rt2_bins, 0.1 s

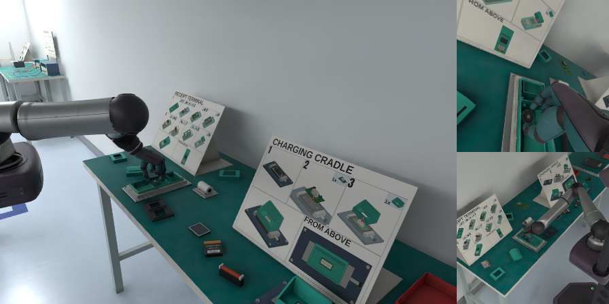R 511 127 32, 1 0 -100, 95 -32 1, 18, tips 14 23 124, 15 68 126, 6 45 63, -10 43 56, -22 42 51. Base. Camera 173 -967 583, 48 80 -37, 86 -51 0

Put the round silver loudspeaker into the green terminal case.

0 127 128 137 128 128 128 202 129 129 128 128 130 128 128 128 132 128 126 131 128 127 131 128 128 128
